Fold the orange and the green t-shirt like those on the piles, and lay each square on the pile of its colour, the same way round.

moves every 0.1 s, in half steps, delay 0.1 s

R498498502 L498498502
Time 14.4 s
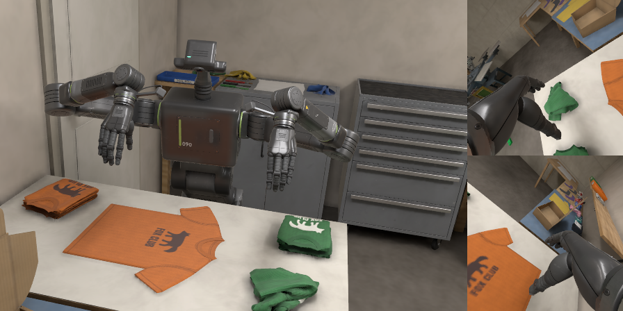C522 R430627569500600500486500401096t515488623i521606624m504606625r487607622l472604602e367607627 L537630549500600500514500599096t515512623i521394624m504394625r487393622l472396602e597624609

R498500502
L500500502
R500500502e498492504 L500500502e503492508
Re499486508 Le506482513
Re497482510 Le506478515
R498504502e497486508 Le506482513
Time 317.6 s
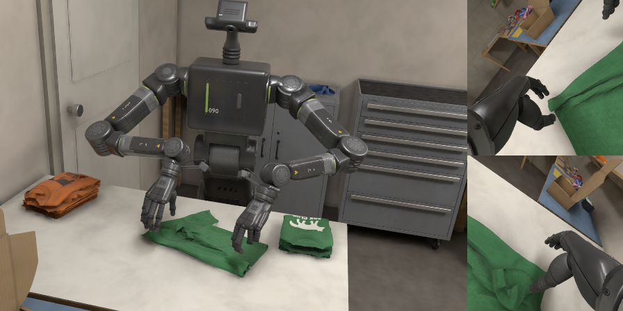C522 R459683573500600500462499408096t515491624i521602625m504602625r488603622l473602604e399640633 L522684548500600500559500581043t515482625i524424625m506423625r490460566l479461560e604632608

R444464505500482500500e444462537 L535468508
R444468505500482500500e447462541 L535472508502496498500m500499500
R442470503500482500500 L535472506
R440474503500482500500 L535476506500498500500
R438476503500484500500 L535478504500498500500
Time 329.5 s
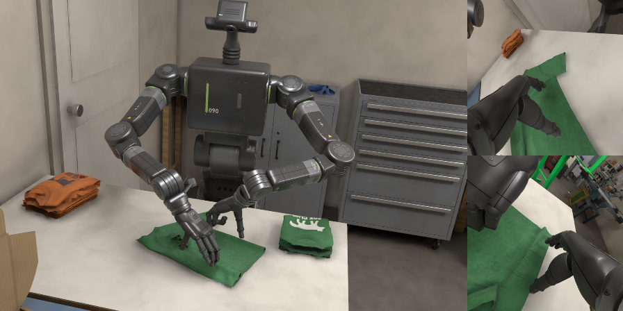C522 R489691544500600500588500453096t515490624i521603625m504604625r488605622l472603603e420634615 L508692580501600500585499448095t515509624i523398625m506398625r490460566l479461560e593635602

R487484510500502500500t500513501i500490500m500489500r500489500l500491504 L504486500t500488500i500512500m500512500
R480476515500504500500t500513500i500491500m500488500r500488500l500490505 L508478499498498502500t500488500i500512500m500512500
R474470519500506500500t500510500i500494499m500488500r500489500l500490503 L510474499496498502500t500489500i500511500m500512500
R470464522500506500500t500510500i500493499m500488500r500488500l500488501 L512470499494498503500t499488500i500512500m500512500
R471464524500506500500t500513500i500490500m500488500r500488500l500488501 L514468496494498503500t500487500i500511500m500512500
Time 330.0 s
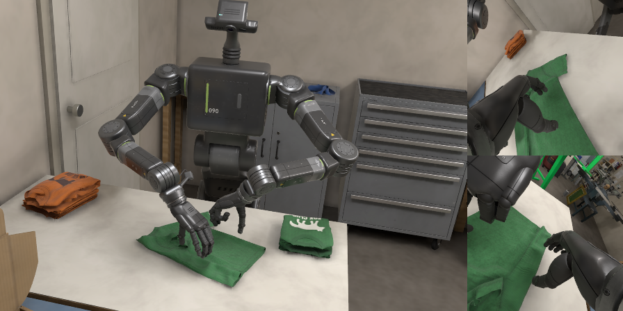C522 R484686547499600500587500450071t515505625i521592626m504590625r488591622l472589609e414633617 L510687580499600497586500449066t515494625i523413626m506413625r490460566l479461560e596633603

R471464526500506500500t500512500i500489500m500488500r500488500l500488500 L514468496494498503500t500489500i500511500m500512500
R471464528500506500500t500510500i500489500m500488500r500488500l500494500 L516468496496498502500t500490500i500511500m500512500
R473464529500506500500t500509500i500489500m500489500r500489500l500496500e460480517 L516470496497498504500t500491500i500505500m500505500
R476464533502506500500t500503500i500489500m500495500r500495500l500496500 L516470496495496505500t500497500i500505500m500504500
R480466535502506498500t500503500i500494500m500496500r500496500 L516470498495496505500t500497500
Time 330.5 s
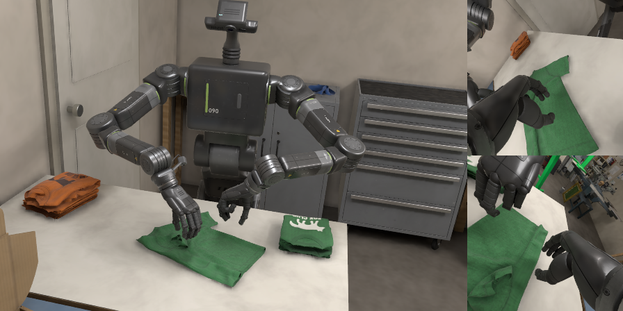C522 R477677554499600499584500445037t515521625i521575626m504572625r488572622l472575609e403629621 L514680578496600493587500451034t515478625i523428626m506429625r490460566l479461560e601630605

R482466538500508498500t500502499 L518470496493496505500t500495499i500505499m500504499r500500499l500500499e523480507
R487468540498508500500t501512497i500495498m500495499 L518472496493498505500t500498500i500501500m500501500r499500500l500499500
R491470543498508502500t500503500i500498500m500499500 L520474496493498505500r499500500
R495472545496508502500t500508499i500494499m500498499 L520476496493498505500r500500501
R498472547496510502500t499496501i500502500m500502500 L520478496493496505500
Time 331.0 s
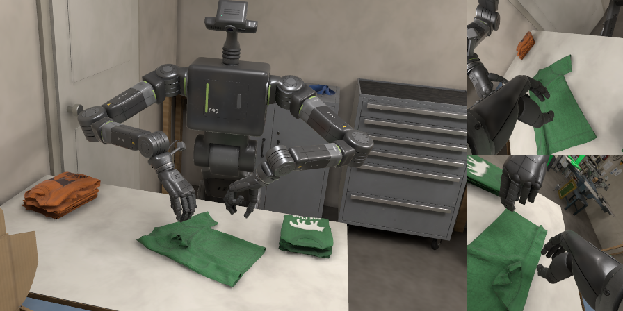C522 R473669564499600498580500440025t516528624i521568625m504568625r488570622l472572609e395626627 L519672576491599486588501453029t515475624i523431626m506431625r490460566l479460560e608626607

R500474548494510503500i500502500 L520478496493496505500l500501500
R500476548494508503500t500495501 L518480496493498505500
R500480548494508503500 L518482496495498505500
R502480550496508502500 L516482496495498505500
R502480550496508502500 L516482496492498503500
